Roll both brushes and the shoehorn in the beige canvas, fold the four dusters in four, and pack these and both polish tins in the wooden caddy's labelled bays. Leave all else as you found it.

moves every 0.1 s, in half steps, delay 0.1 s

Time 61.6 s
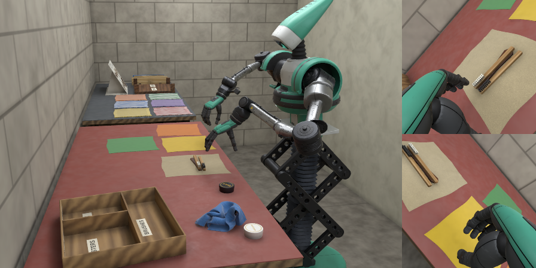C517 R516632747500600500413500451028t515525624i521568625m504568625r487569621l472571609e588560821 L523637657499600500600501490096t515512623i521396625m504394625r488393622l472396602e592604582

hold
hold
hold
hold
hold
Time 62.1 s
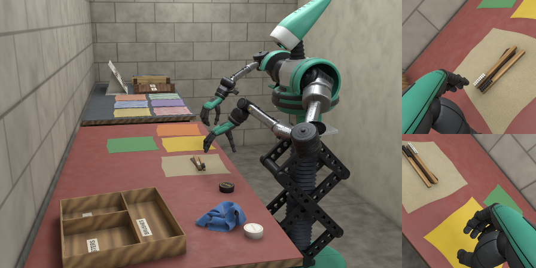C517 R515633746500600500413500451028t515525624i521568625m504568625r487569621l472571609e588561820 L521637656500600500600500490096t515512623i521396625m504394625r488393622l472396602e592604581

hold
hold
hold
R501500494t500497500i500502500m500503500r500503501l500502500 L502500502t500496501i500504501m500504500r500504500l500502501
R498502487 L504502503t500491502i500510501m500509500r500510500l500506504
